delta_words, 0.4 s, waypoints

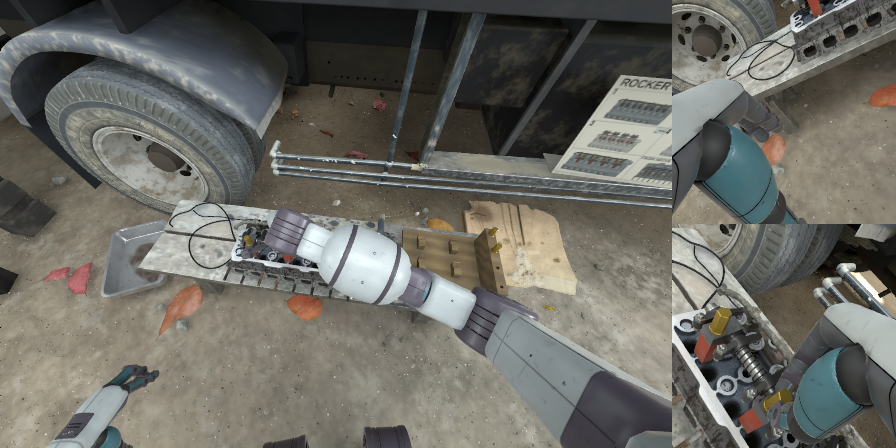R -153 669 394, 1 100 0, -33 0 95, 2, tips 22 42 153, 25 73 154, 9 56 87. L -431 696 -18, 0 100 0, 10 0 -100, 119, tips 21 13 152, 30 -130 154, 6 -130 154. Base. Head -6 55. Camera 1189, 0 82 57, 100 0 0

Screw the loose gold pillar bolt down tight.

R right 0 tipaway 0 open 6t498497499i503504499m500500499 L right 0 B500500500 E501500
